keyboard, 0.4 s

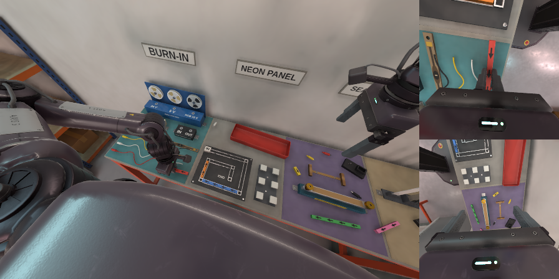R 359 302 211, 0 100 0, 35 0 94, 110. L -165 614 235, 0 100 0, -28 0 -96, 11. Base. Camera 1473, 0 84 54, 100 0 0

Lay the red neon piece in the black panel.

L> d71 r24 s5 q19 x3
